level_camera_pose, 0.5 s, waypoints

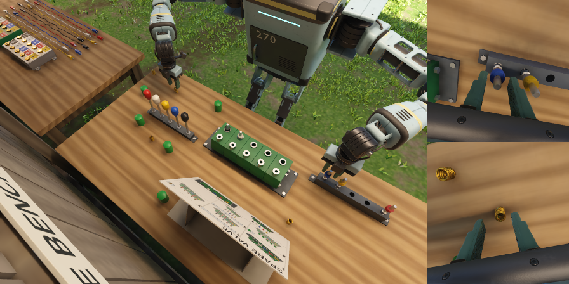R -228 851 871, 1 100 0, 80 0 -60, 40. L 407 797 351, 0 100 0, 80 0 -60, 32. Base. Camera 904, -3 85 52, 100 3 0
R443713468501600500580500440040 L602699338500600500580500440032 B500500500

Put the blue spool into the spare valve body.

R443713468501600501580500440040 L602699338500600500580500440000
